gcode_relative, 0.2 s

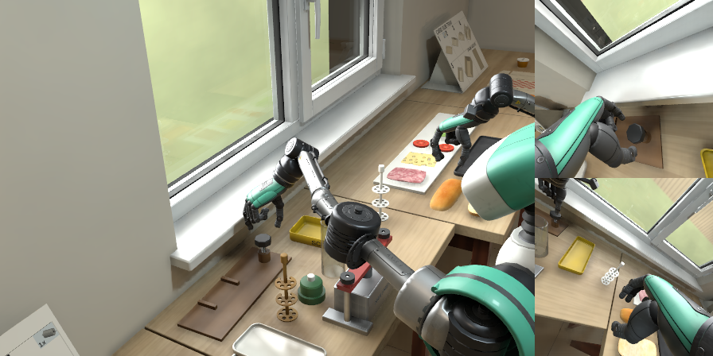R 434 -323 235, -1 1 -100, 100 1 -1, 44, tips 15 18 124, 23 76 125, 6 77 125, -10 40 66, -22 39 60. L 710 75 116, -2 0 -100, -66 -75 1, 34, tips 14 -13 124, 15 -81 125, 6 -44 74, -10 -40 66, -21 -39 60. Base. Camera -250 908 897, 66 -59 -46, -69 -72 -6

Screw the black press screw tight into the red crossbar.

T1 G91 G1 X0.0 Y0.0 Z0.0 A0.0 B0.0 C0.0 S43.3
T2 G91 G1 X1.6 Y4.1 Z-24.4 A0.0 B0.0 C0.0 S34.5
